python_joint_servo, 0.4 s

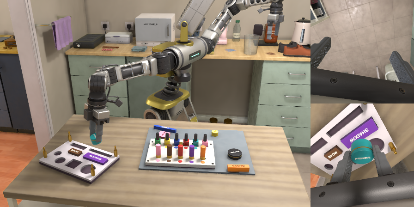R joints 95 112 -77 68 -106 100 -122, 132 -749 127, -4 -15 -99, 97 -25 0, 38. L joints -11 131 25 84 130 -102 12, 381 398 326, 0 0 -100, 0 100 0, 110. Torso joints 390. Base. Camera 964 -1427 738, -57 71 -42, 79 61 -2
right.servo_j([1.653, 1.953, -1.348, 1.188, -1.850, 1.752, -2.135])
right.gripper.move(0.038)
left.servo_j([-0.184, 2.293, 0.440, 1.464, 2.272, -1.788, 0.207])
left.gripper.move(0.110)
torso.move(0.390)
base.move(0.000, 0.000, 0.000)

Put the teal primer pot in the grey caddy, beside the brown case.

right.servo_j([1.635, 2.012, -1.422, 0.981, -1.878, 1.532, -2.433])
right.gripper.move(0.035)
left.servo_j([-0.184, 2.293, 0.440, 1.464, 2.273, -1.788, 0.207])
